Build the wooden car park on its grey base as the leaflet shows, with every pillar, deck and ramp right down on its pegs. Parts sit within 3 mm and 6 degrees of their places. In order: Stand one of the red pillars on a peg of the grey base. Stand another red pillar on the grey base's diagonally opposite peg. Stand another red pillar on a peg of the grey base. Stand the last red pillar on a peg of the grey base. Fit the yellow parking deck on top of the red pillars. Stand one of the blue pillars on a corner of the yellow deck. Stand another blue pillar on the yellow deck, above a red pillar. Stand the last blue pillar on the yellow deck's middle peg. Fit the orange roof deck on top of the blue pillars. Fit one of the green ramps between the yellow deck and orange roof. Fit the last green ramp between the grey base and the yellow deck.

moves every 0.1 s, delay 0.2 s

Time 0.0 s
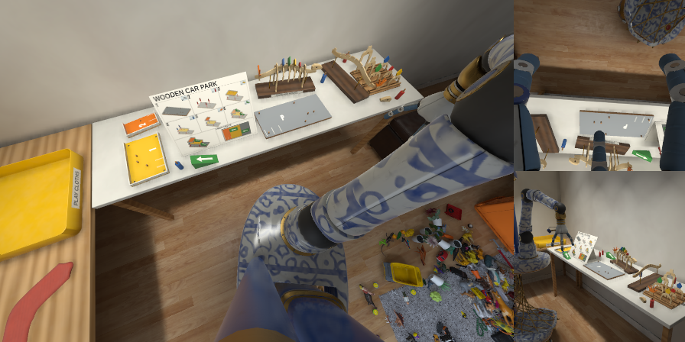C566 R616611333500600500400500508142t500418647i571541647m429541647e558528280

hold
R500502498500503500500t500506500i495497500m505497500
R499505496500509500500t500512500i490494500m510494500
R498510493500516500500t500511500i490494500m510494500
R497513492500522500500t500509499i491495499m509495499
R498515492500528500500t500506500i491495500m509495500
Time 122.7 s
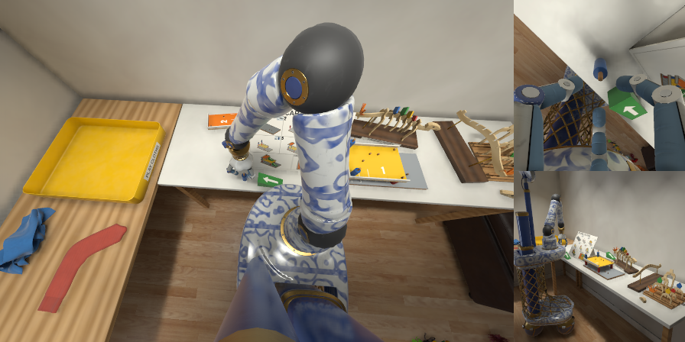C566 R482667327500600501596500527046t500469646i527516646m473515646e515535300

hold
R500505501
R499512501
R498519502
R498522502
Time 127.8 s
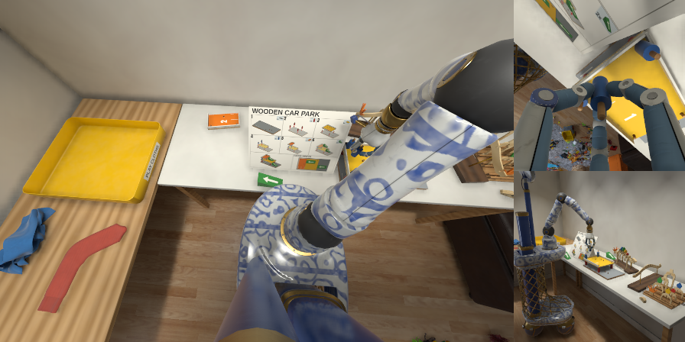C566 R602648340499600500596501527017t500485645i515509645m485509645e564534292

R523519503501500499500
R512519502
R504514500
hold
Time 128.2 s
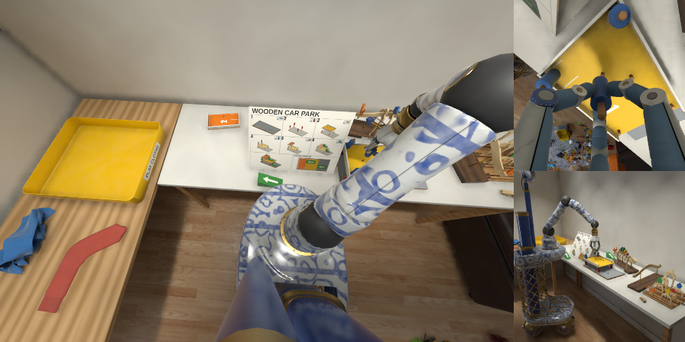C566 R618654342500600500596500527017t500485645i515509645m485509645e574540296

hold
hold
hold
R500500500
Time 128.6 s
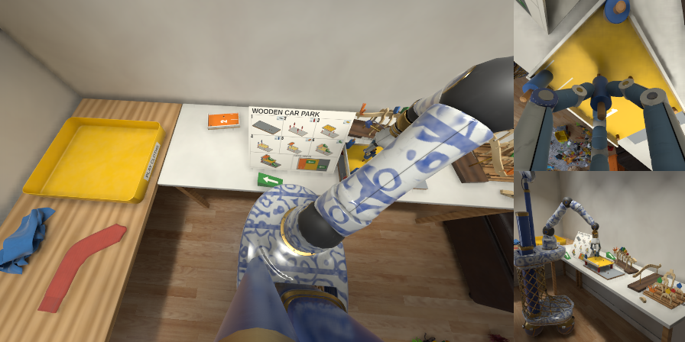C566 R619658342500600501596500527017t500485645i515509645m485509645e576542298

R500502499
R501504498
R501505497
R501505497
R500505499
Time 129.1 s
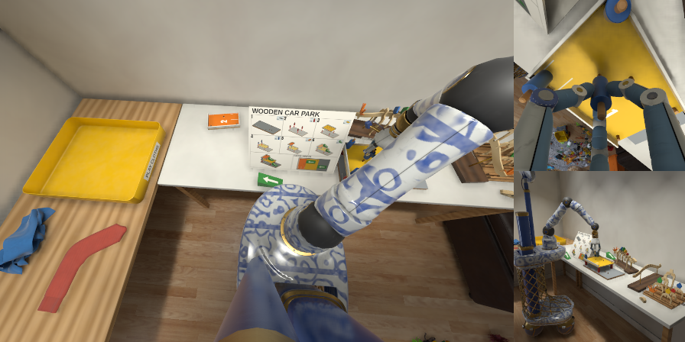C566 R619658341500600501596500527017t500485645i515509645m485509645e576542298

R500505500
R500506500i466483473m533483473
R500506500
R499506500
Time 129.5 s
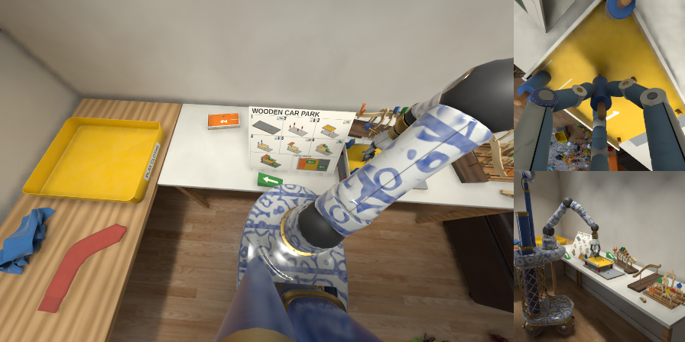C566 R619661341500600501596500527017t500485645i515509645m485509645e577543298

R499505500
R500505500
R500506500
R500506500
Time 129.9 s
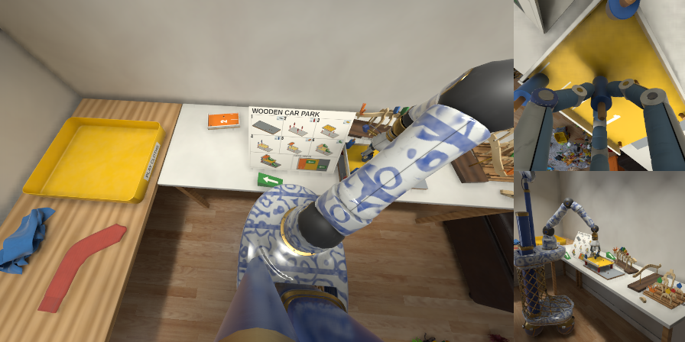C566 R619663341500600501596500527017t500485645i515509645m485509645e578544299

R500506500
R500505500
R500504500
hold
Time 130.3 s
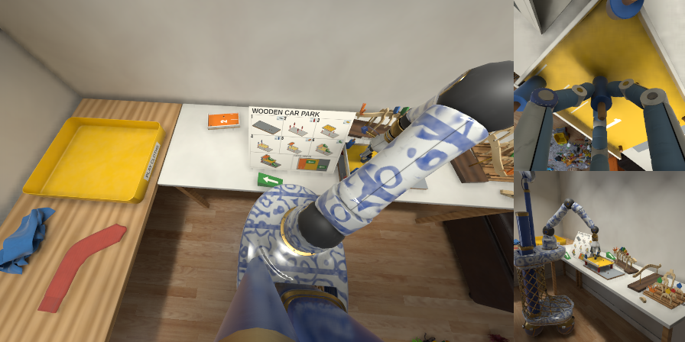C566 R619666341500600501596500527017t500485645i515509645m485509645e579545300

R500500500
hold
hold
hold
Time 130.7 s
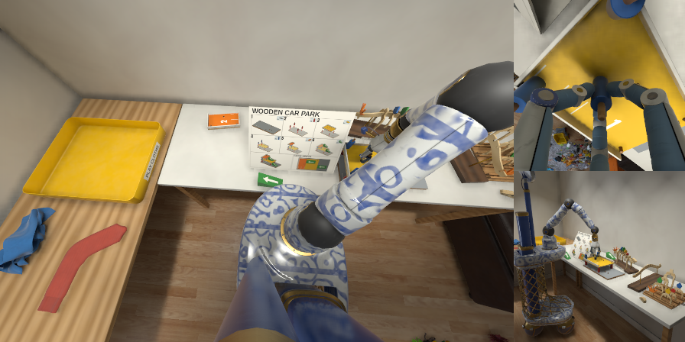C566 R619666341500600501596499527017t500486645i515509645m485509645e579545300

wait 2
Rt500523486i467483475m533484475
Rt500512494i483491490m517491490
Rt500499500i499500500m501500500
Ri501500500m499500500
Rt500499500i501501500m499501500
Rt500499500i501501500m499501500
Rt500497500i502501500m498501500
Rt500491500i506503500m494503500
Rt500492501
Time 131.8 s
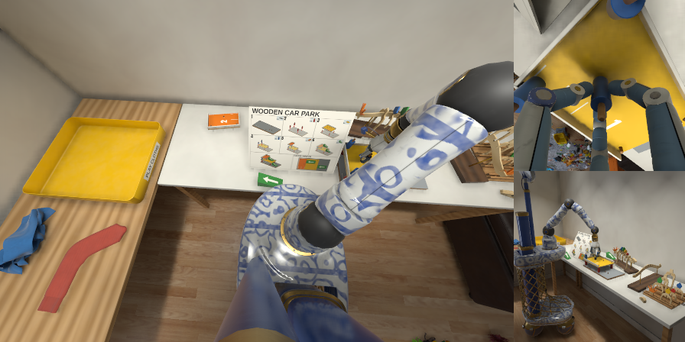C566 R619666341500600501596500527023t500483645i518511646m483511646e579545300

Rt500494501i504502501m496502501
hold
R500494500m499500501
R500485500t500499500
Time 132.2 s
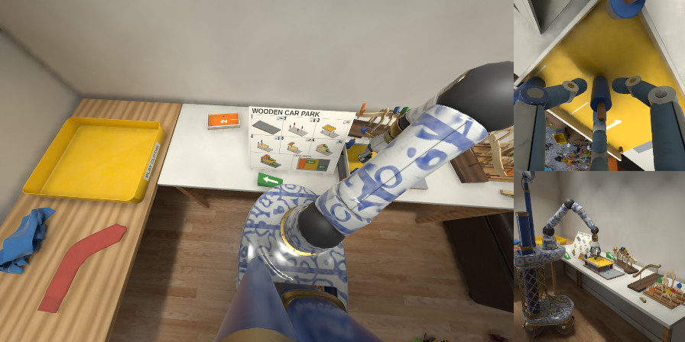C566 R619666341500600501596500527036t500474646i523513646m477513646e579545300

R500476500
R500471500
R500473500
R500478500
